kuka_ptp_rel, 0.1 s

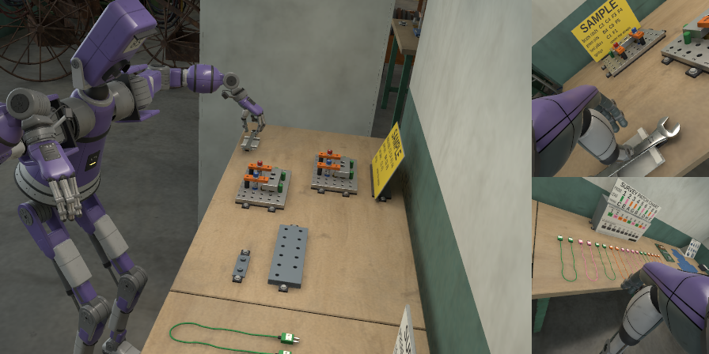R joints 137 93 -70 124 -97 101 -132, 375 -406 318, 0 0 -100, 92 -38 0, 96, tips 15 -12 123, 21 106 124, 4 106 125, -13 107 122. L joints 133 121 -105 85 97 -54 -26, 262 673 76, 0 -1 -100, -97 -25 0, 28, tips 15 -25 125, 24 -68 125, 6 -68 125, -10 -40 66. Torso joints 427. Base. Camera 1193 -1091 954, -38 79 -48, 88 47 7

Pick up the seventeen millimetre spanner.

L: PTP_REL {A1 0.91, A2 -0.12, A3 -1.50, A4 -1.48, A5 -0.26, A6 0.73, A7 0.02}
L: GRIP(28.3)
